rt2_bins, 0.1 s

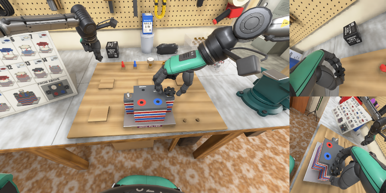R 372 -61 137, 2 8 -100, 16 98 9, 46, tips 15 16 124, 24 77 125, 7 77 125, -10 41 64, -22 39 57. L 640 275 99, 3 3 -100, -86 -51 -4, 26, tips 16 -27 124, 24 -69 125, 6 -69 125, -11 -43 56, -22 -42 51. Base. Head 3 44. Camera 115 4 393, 66 4 -75, 5 -100 0

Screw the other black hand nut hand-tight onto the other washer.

0 128 128 128 128 129 169 134 128 128 128 128 128 128 128 128 128 128 128 128 128 128 128 126 127 136 128 127 112 225 128 128 128 128 128 128 128 128 128 128 128 128 128 128 128 128 128 128 128 128
